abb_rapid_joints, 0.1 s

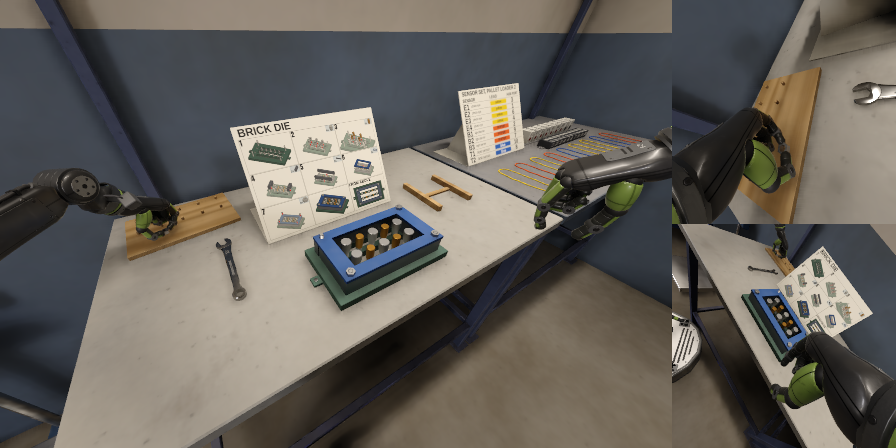R joints 100 77 -67 96 119 -92 -32, 401 -356 202, 0 0 -100, 50 87 0, 19, tips 15 23 124, 15 71 126, 7 43 74, -10 40 66, -21 40 60. L joints 86 64 -82 70 92 -57 -10, 587 450 27, 0 1 -100, -97 24 0, 5, tips 18 -32 106, 18 -60 108, 7 -44 67, -10 -41 59, -21 -40 54. Torso joints 308. Base. Camera 108 1 439, 78 0 -62, 0 -100 0
T_ROB_R: MoveAbsJ [100.1,77.4,-67.0,96.4,118.8,-91.9,-32.1], vmax, fine, tool0;
T_ROB_R: g_MoveTo 18.8;
T_ROB_R: Set_thumb [15.4,23.1,124.2];
T_ROB_R: Set_index [15.3,70.6,125.7];
T_ROB_R: Set_middle [6.7,43.2,73.9];
T_ROB_R: Set_ring [-10.2,40.4,65.8];
T_ROB_R: Set_little [-21.3,39.5,59.6];
T_ROB_L: MoveAbsJ [85.8,64.4,-81.9,70.3,92.3,-56.9,-9.7], vmax, fine, tool0;
T_ROB_L: g_MoveTo 4.6;
T_ROB_L: Set_thumb [17.8,-32.3,106.4];
T_ROB_L: Set_index [18.1,-60.0,107.9];
T_ROB_L: Set_middle [6.6,-43.8,67.1];
T_ROB_L: Set_ring [-9.8,-40.6,59.4];
T_ROB_L: Set_little [-21.2,-39.6,54.1];
Set_torso [308.1];
Set_base [0.0,0.0,0.0];

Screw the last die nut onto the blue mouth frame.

T_ROB_R: MoveAbsJ [100.1,77.6,-67.0,96.5,118.8,-91.8,-32.1], vmax, fine, tool0;
T_ROB_R: g_MoveTo 19.2;
T_ROB_R: Set_thumb [15.2,22.6,124.2];
T_ROB_R: Set_index [15.5,70.5,124.9];
T_ROB_R: Set_middle [6.7,43.2,74.1];
T_ROB_R: Set_ring [-10.4,40.4,65.3];
T_ROB_R: Set_little [-21.0,39.6,59.7];
T_ROB_L: MoveAbsJ [93.0,64.6,-83.4,75.2,84.3,-62.7,7.0], vmax, fine, tool0;
T_ROB_L: g_MoveTo 0.0;
T_ROB_L: Set_thumb [18.1,-40.2,102.7];
T_ROB_L: Set_index [20.0,-51.1,102.8];
T_ROB_L: Set_middle [6.6,-43.8,64.1];
T_ROB_L: Set_ring [-9.8,-41.6,56.4];
T_ROB_L: Set_little [-21.2,-40.6,52.1];
Set_base [0.0,0.1,0.0];
